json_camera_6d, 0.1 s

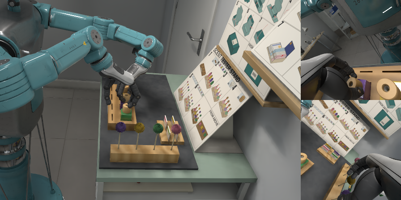R -97 6 943, -13 85 51, 99 8 12, 51, tips 15 14 125, 23 79 125, 7 80 126. L -98 -15 1199, -14 85 51, 64 -32 70, 24, tips 21 -27 124, 24 -65 125, 5 -66 125. Base. Camera 715, 13 -85 -52
{"right": {"position": [-0.097, 0.006, 0.943], "rotation": [-0.061, -0.521, 0.851, 0.989, 0.081, 0.121], "gripper": 0.051, "thumb": [0.015, 0.014, 0.125], "index": [0.023, 0.079, 0.125], "middle": [0.007, 0.080, 0.126]}, "left": {"position": [-0.098, -0.015, 1.199], "rotation": [-0.756, -0.427, 0.496, 0.639, -0.320, 0.699], "gripper": 0.024, "thumb": [0.021, -0.027, 0.124], "index": [0.024, -0.065, 0.125], "middle": [0.005, -0.066, 0.125]}, "base": [0.000, 0.000, 0.000]}

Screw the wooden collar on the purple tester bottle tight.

{"right": {"position": [-0.051, 0.018, 0.947], "rotation": [0.009, -0.514, 0.858, 0.991, 0.118, 0.060], "gripper": 0.050, "thumb": [0.015, 0.013, 0.125], "index": [0.023, 0.080, 0.125], "middle": [0.007, 0.080, 0.126]}, "left": {"position": [-0.098, -0.015, 1.199], "rotation": [-0.754, -0.429, 0.498, 0.642, -0.319, 0.697], "gripper": 0.026, "thumb": [0.020, -0.025, 0.124], "index": [0.024, -0.067, 0.125], "middle": [0.005, -0.068, 0.125]}, "base": [0.000, 0.000, 0.000]}
